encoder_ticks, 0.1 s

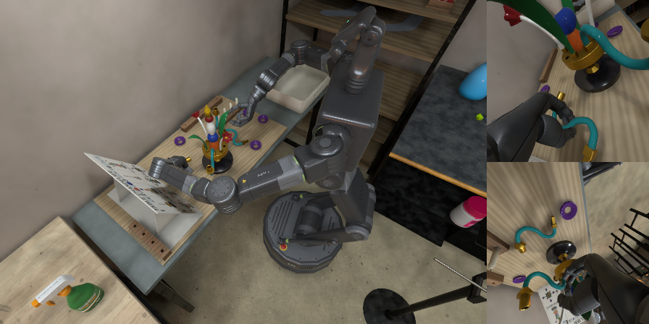R joints 70 41 -79 125 52 -54 -96, 448 -12 1053, 87 42 -26, -45 45 -77, 28, tips 15 25 125, 24 68 126, 7 68 125, -10 40 66, -22 39 59. L joints 73 40 -84 53 119 -64 -75, 571 268 916, 1 -1 -100, -25 97 -1, 7, tips 15 -35 125, 24 -56 125, 7 -59 125, -10 -41 57, -22 -41 52. Torso joints 371. Base. Camera 37 752 1876, 26 -54 -80, -92 -38 -4
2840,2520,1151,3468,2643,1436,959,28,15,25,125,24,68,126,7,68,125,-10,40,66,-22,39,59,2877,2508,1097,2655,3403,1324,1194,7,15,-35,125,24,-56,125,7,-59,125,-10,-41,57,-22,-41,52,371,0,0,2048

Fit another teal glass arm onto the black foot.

2965,2554,1142,3512,2809,1331,823,28,15,25,125,24,68,126,7,68,125,-10,40,66,-21,39,59,2939,2512,1094,2672,3432,1268,1204,0,19,-65,112,21,-40,119,6,-45,118,-11,-42,56,-21,-41,52,370,0,0,2048
